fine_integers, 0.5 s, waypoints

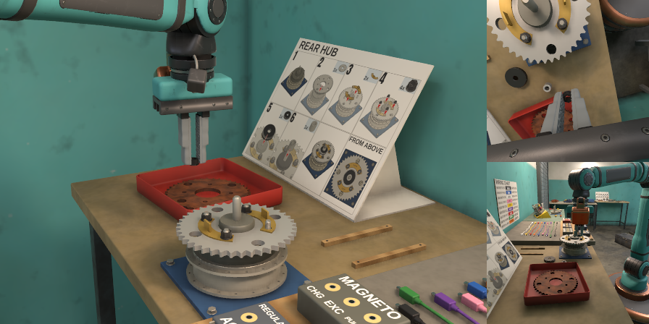R 523 302 151, 0 1 -100, -100 10 0, 12. Base. Camera 180 -513 438, 44 84 -32, 89 -46 0
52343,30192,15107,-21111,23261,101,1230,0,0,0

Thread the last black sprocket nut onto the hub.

55039,19094,15338,-29853,10066,5,38,-9,-11,-1
